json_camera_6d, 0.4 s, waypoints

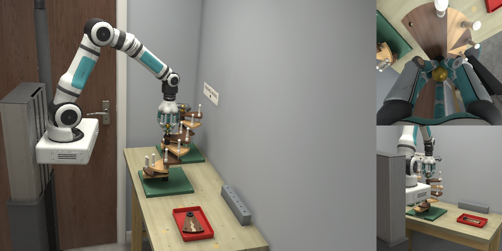R -100 13 1847, -7 92 38, -94 7 -33, 16, tips 0 -14 145, 15 -4 146, 10 14 146, -9 14 146, -15 -4 146. Base. Camera 1017, 7 -92 -38
{"arm": {"position": [-0.100, 0.013, 1.847], "rotation": [0.332, 0.381, -0.863, -0.941, 0.070, -0.330], "gripper": 0.016, "thumb": [0.000, -0.014, 0.145], "index": [0.015, -0.004, 0.146], "middle": [0.010, 0.014, 0.146], "ring": [-0.009, 0.014, 0.146], "little": [-0.015, -0.004, 0.146]}, "base": [0.000, 0.000, 0.000]}

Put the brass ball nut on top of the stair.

{"arm": {"position": [-0.101, 0.022, 1.851], "rotation": [0.331, 0.381, -0.863, -0.941, 0.071, -0.330], "gripper": 0.024, "thumb": [0.000, 0.014, 0.123], "index": [-0.021, 0.008, 0.114], "middle": [-0.013, -0.019, 0.113], "ring": [0.013, -0.019, 0.113], "little": [0.020, 0.009, 0.115]}, "base": [0.000, 0.000, 0.000]}
